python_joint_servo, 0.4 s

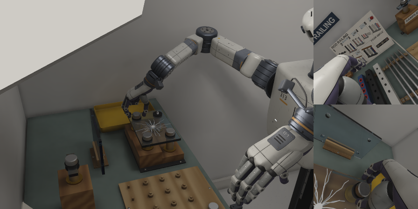R joints 117 71 -117 113 65 -65 62, 552 -368 924, 0 0 -100, 97 -25 0, 43, tips 15 18 124, 23 76 125, 6 76 125, -10 40 66, -21 39 60. L joints 106 68 -62 116 87 -101 46, 459 305 1137, 0 0 -100, -100 0 0, 96, tips 15 12 123, 21 -106 124, 4 -106 125, -13 -107 122, -28 -104 102. Torso joints 595. Base. Camera 798 692 1596, -26 -83 -50, -96 30 0
right.servo_j([2.034, 1.245, -2.043, 1.965, 1.131, -1.133, 1.087])
right.gripper.move(0.043)
right.move_thumb(0.015, 0.018, 0.124)
right.move_index(0.023, 0.076, 0.125)
right.move_middle(0.006, 0.076, 0.125)
right.move_ring(-0.010, 0.040, 0.066)
right.move_little(-0.021, 0.039, 0.060)
left.servo_j([1.852, 1.185, -1.081, 2.028, 1.515, -1.764, 0.805])
left.gripper.move(0.096)
left.move_thumb(0.015, 0.012, 0.123)
left.move_index(0.021, -0.106, 0.124)
left.move_middle(0.004, -0.106, 0.125)
left.move_ring(-0.013, -0.107, 0.122)
left.move_little(-0.028, -0.104, 0.102)
torso.move(0.595)
base.move(0.000, 0.000, 0.000)

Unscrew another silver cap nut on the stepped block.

right.servo_j([1.950, 0.953, -2.000, 1.824, 1.176, -1.700, 2.025])
right.move_index(0.024, 0.077, 0.125)
right.move_little(-0.021, 0.040, 0.059)
left.servo_j([1.849, 1.188, -1.082, 2.033, 1.514, -1.760, 0.806])
torso.move(0.596)
